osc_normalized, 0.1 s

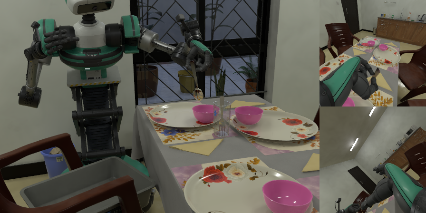R 558 -79 1114, 30 95 13, 90 -32 29, 96, tips 15 -12 123, 21 106 124, 4 106 125, -13 107 122, -28 104 102. L 715 342 981, 42 -48 -77, -76 -65 -1, 2, tips 18 -33 107, 18 -56 108, 6 -44 64, -10 -43 57, -22 -42 51. Camera 1839 -28 1249, -93 20 -32, 22 98 -3

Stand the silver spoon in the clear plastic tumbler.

[0.000, 0.000, 0.000, 0.000, 0.000, 0.000, -1.00, 0.000, 0.000, 0.000, 0.000, 0.000, 0.000, 0.000, 0.000, 0.000, 0.000, 0.000, 0.000, 0.000, 0.000, 0.000, -0.026, 0.105, 0.040, -0.006, -0.005, 0.112, 0.99, 0.000, 0.000, 0.000, 0.000, 0.000, 0.000, 0.000, 0.000, 0.000, 0.000, 0.000, 0.000, 0.000, 0.000, 0.000]
